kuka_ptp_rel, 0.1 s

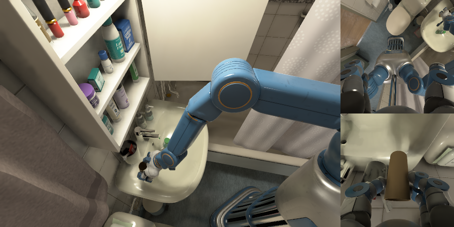R joints 42 61 0 88 27 -20 -127, 503 -527 1011, 46 -36 -81, 64 77 2, 36, tips 0 -30 116, 15 28 117, -16 30 118. L joints -68 19 -23 78 -7 99 135, 307 -46 1603, 0 0 -100, 0 -100 0, 115, tips 0 72 116, 15 -71 117, -15 -71 117. Torso joints 473. Camera 513 -250 1731, -28 -52 -81, -85 53 -5

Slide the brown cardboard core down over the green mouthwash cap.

R: PTP_REL {A1 2.82, A2 -1.37, A3 1.19, A4 3.47, A5 -3.37, A6 -2.13, A7 1.66}
R: GRIP(21.5)
L: PTP_REL {A1 -0.02, A2 0.10, A3 0.02, A4 -0.09, A5 0.02, A6 0.03, A7 0.04}
